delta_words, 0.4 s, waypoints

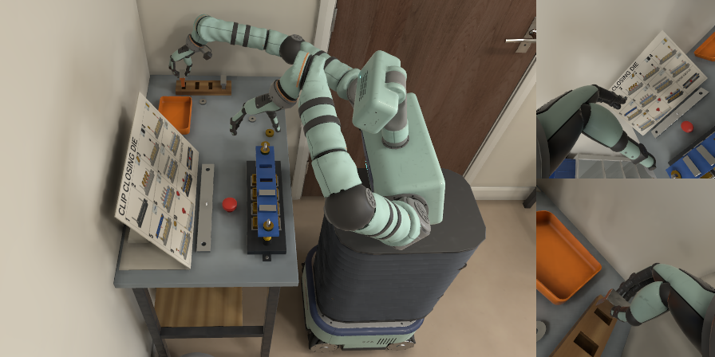R -244 1107 1316, 0 100 0, -100 0 -7, 15, tips 13 25 104, 21 52 105, 6 53 105. L 14 803 771, 0 100 0, 100 0 4, 81, tips 13 10 103, 18 -89 104, 3 -90 105. Base. Camera 1195, 4 79 61, 100 -5 0

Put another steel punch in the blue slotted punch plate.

R right 37 up 49 near 144 ccw 26 close 14t502520493i498489496m499492496 L right 0 tipaway 0 B500500500
